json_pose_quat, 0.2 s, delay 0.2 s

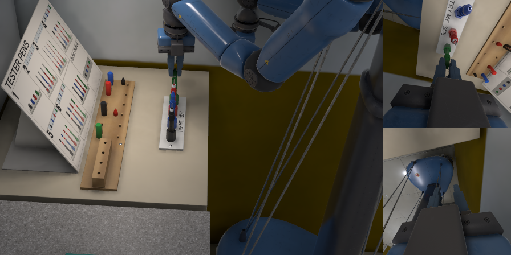R 223 -237 962, 1 0 -100, 0 -100 0, 30. L 408 -158 986, 0 -1 -100, 99 13 0, 12. Base. Camera 358 1171 1943, 0 -75 -66, -100 -4 5
{"right": {"position": [0.223, -0.237, 0.962], "rotation": [0.001, -1.000, -0.001, -0.003], "gripper": 0.030}, "left": {"position": [0.408, -0.158, 0.986], "rotation": [0.003, 0.661, 0.751, -0.003], "gripper": 0.012}, "base": [0.000, 0.000, 0.000]}

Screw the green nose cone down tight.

{"left": {"rotation": [0.001, 0.916, 0.400, -0.004], "gripper": 0.009}}
